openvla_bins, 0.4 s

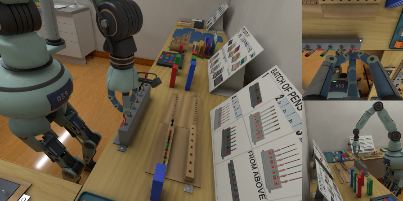R -80 26 496, -6 78 62, -70 41 -58, 1, tips 0 -9 146, 7 4 146, -8 4 146. Base. Camera 1270, 6 -78 -62

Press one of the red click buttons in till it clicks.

128 122 123 128 128 128 0 128 129 128 126 127 126 130 126 126 128 128 128
